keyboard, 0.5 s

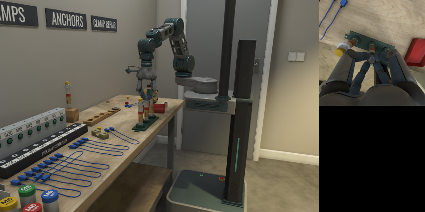R -65 298 1328, 0 100 0, 68 0 73, 20, tips 0 -19 157, 20 0 157, 0 20 156, -20 0 157. Base. Camera 452, 0 26 97, 100 -1 0

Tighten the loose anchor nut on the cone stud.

> e29 x15 thumb 0 1 -1 index -2 -1 -1 middle 0 -2 -1 ring 2 -1 -1
